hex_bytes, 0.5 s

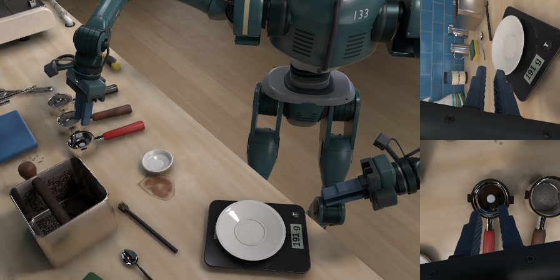R -339 651 757, -27 94 -23, -66 -1 75, 23. L 229 612 467, -93 37 -5, 37 93 1, 12. Camera 750, -1 70 72, 100 1 0

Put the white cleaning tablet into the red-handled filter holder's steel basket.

7ED8015BC800800800CA2800800800800800800E30
